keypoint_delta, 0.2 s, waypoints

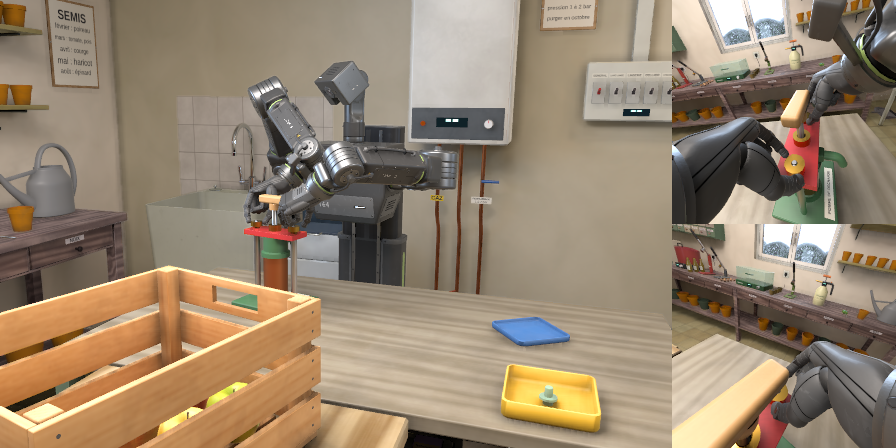R -183 259 1348, -17 87 -46, -95 -2 31, 15, tips 7 20 103, 13 59 105, 6 37 53, -9 36 47, -18 35 42. L -90 256 1279, -5 86 50, 100 2 6, 16, tips 16 -19 104, 13 -59 105, 6 -37 53, -9 -36 47, -18 -35 43. Base. Camera 1302, 0 20 98, 100 -1 0

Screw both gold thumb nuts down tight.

R489487515534499497507499489t504492501i500508500m500500505r500498505l501498503 L523482489488502503470501485t497507500i499493500m500501506r500501503l500502504
